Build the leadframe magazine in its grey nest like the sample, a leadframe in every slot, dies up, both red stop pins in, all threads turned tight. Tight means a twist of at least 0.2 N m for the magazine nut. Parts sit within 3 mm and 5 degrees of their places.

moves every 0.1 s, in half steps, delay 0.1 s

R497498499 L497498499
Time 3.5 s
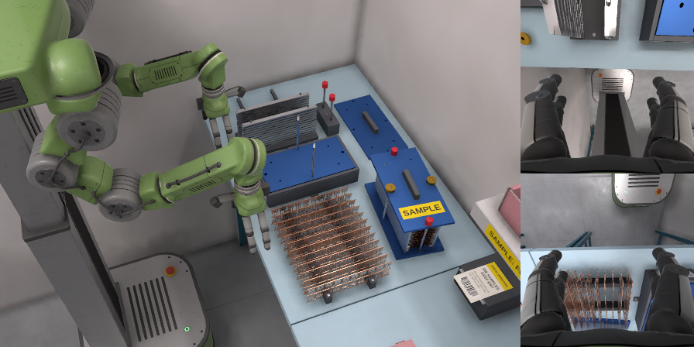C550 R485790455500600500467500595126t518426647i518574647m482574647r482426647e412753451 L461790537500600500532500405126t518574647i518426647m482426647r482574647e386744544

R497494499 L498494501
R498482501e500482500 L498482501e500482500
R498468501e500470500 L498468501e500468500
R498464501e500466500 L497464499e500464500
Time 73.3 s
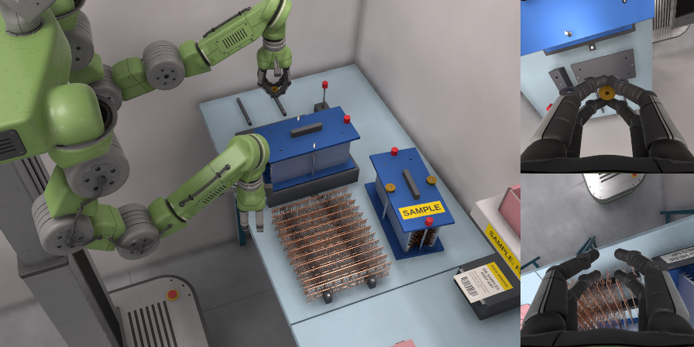C550 R486793460500600499499501600021t518482647i518518646m482518646r482482647e421757428 L504764549499600500401499489000t519506647i518495647m482494646r482505646e432725532

L561508439501462497500e550494479
L543506457501472497500e537500485
L522502477e521504493
R496498500 L505498493499494498500e509504500
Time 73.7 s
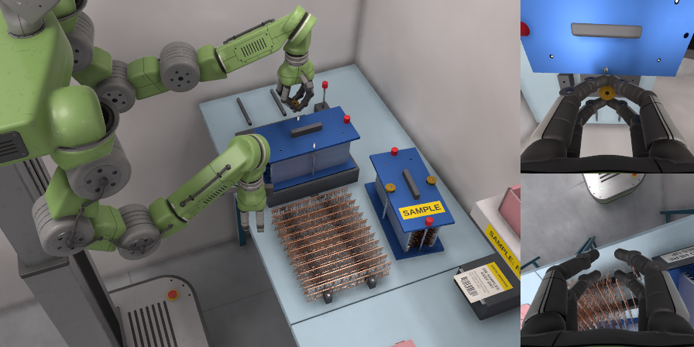C550 R486793460500600499498501600021t518482647i518518646m482518646r482482647e421758428 L517766538499600501406499465000t519506647i518495647m482494646r482505646e442723527

L496496502499498498500e503502501
hold
hold
L498500501
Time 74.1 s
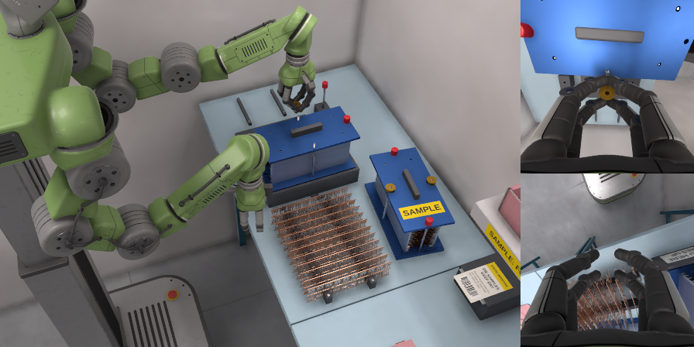C550 R486793460500600499498501600021t518482647i518518646m482518646r482482647e421758428 L517766537500600500407500464000t519506647i518495647m482494646r482505646e443723527

L499500498500496500500t500487494i500520490m500518491r500482491
L499502494500490500500t500486493i500521489m500519490r500481490
L502502490500480500500
L502506487500472500500i500521488
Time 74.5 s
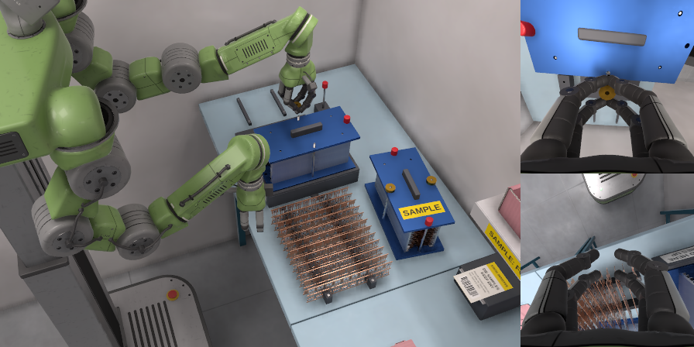C550 R486793460500600499499501600021t518482647i518518646m482518646r482482647e421758428 L517766537500600500409500460000t519506647i518495647m482494646r482505646e443724527

L503506485501468497500
L502508486499468498500
L500506487500472500500
L500506491500480500500
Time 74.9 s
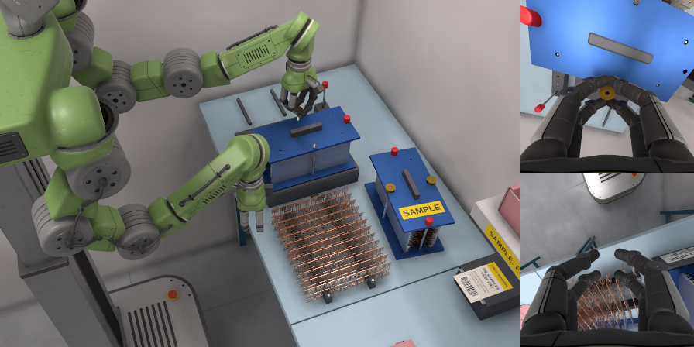C550 R486793460500600499499501600021t518482647i518518646m482518646r482482647e421758428 L518768534500600500420500440000t519506647i518495647m482494646r482505646e444727526

L499510494500488500500
L499512498
L497512499
L498512501
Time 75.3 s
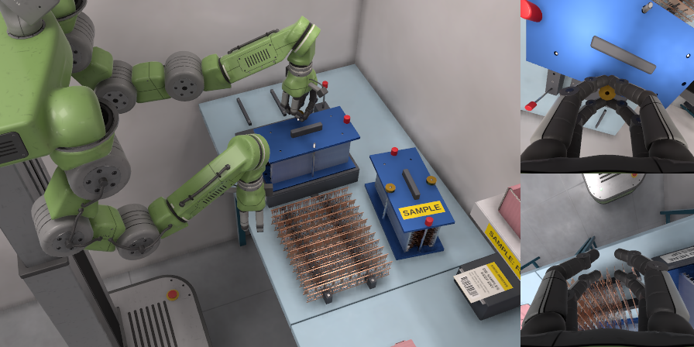C550 R486793460500600499499501600021t518482647i518518646m482518646r482482647e421758428 L519771533500600500425500434000t519506647i518495647m482494646r482505646e445729525

L498510501
Lt500488494i500518491m500514493r500486493
Lt500487493i500520489m500516491r500484491
Lt500486493m500517491r500483491
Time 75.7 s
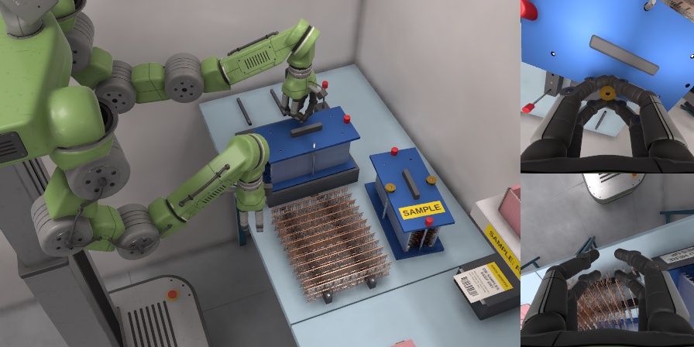C550 R486793460500600499499501600021t518482647i518518646m482518646r482482647e421758428 L519772533500600500425500434000t519506647i518496647m482496645r482503646e445730525

Lt500487494i500519490m500515493r500485492
L497500499500506500500t500486493i500521489m500517492r500483491
L497500499500518500500m500517491
L497500499500546500500
L498500501500586500500i500519489r500482490
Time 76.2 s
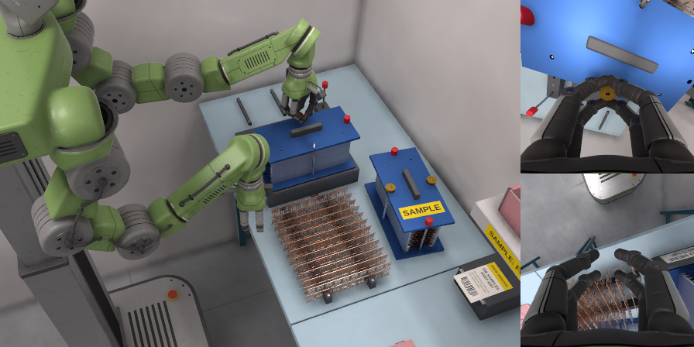C550 R486793460500600499499501600021t518482647i518518646m482518646r482482647e421758428 L519772533500600500419500442000t519504646i518497646m482496646r482503646e445730525

L498500501500612500500t499490495i500516491m500515492r500485492
L496500500500622500500t499489494i500517490m500516492r500483491e494476501
L496500500499624498500t499488494i500519490m500518491r500481490
L496500502499624498500i500519489
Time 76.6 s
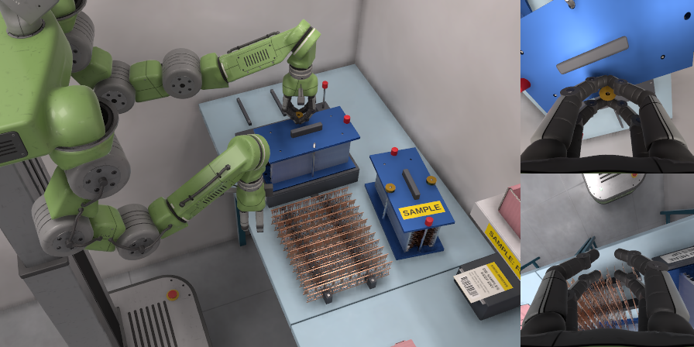C550 R486793460500600499499501600021t518482647i518518646m482518646r482482647e421758428 L519772533500600500401500517000t519504646i518497646m482495646r482505646e444726525

L496500502500624500500m500519490
L498498501500624500500
L498500501500622500500e503494501
L498500501500622500500e503504501
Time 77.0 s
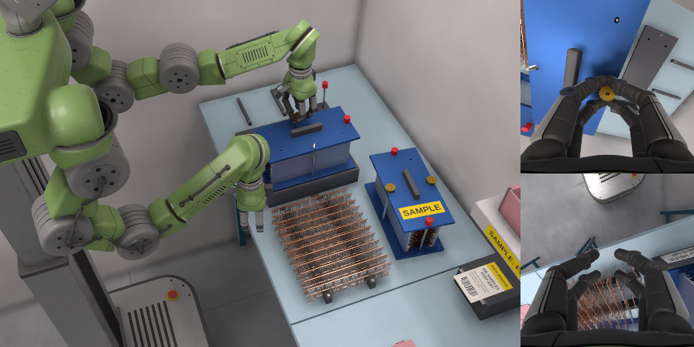C550 R486793460500600499499501600021t518482647i518518646m482518646r482482647e421757428 L519772533500600500450500587000t519503645i518496647m482495646r482505646e443722525

L498498501500624500500
L499498503500624500500e503496501
L499498503499624498500e503504501
L498500501499624498500e503504501
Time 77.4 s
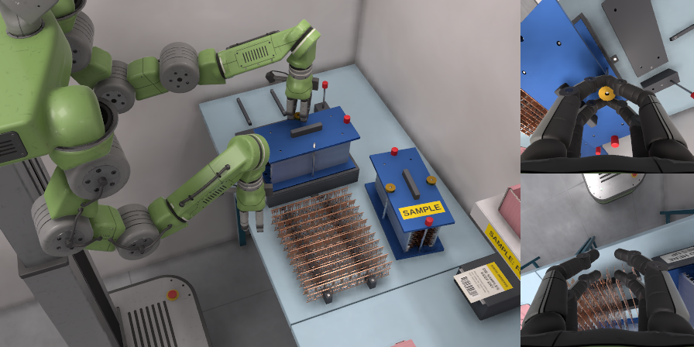C550 R486793460500600499498501600021t518482647i518518646m482518646r482482647e421758428 L519772533500600500535500594000t519503645i518495647m482495646r482505646e443722525

L498500501502624499500e502498499
L498498501502624499500e502498499
L498498501500624500500e503498501
L498500501500624500500i500522488e501500502
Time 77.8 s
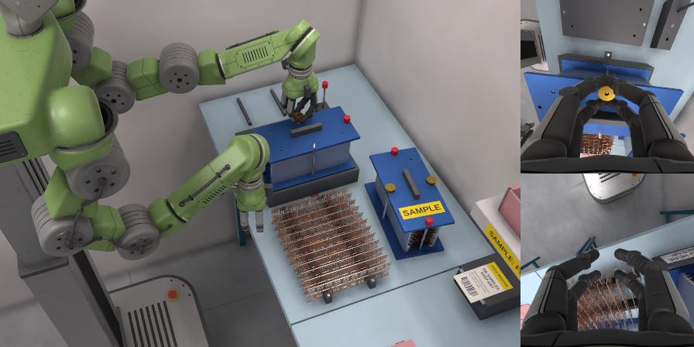C550 R486793460500600499499501600021t518482647i518518646m482518646r482482647e421758428 L519772533500600500595500532000t519503646i518494647m482495646r482505646e443722525

L498500501499624498500e501502502
L496498502499624498500e501502502
L496498502500622500500e503500501
L496500502500624500500e503500501
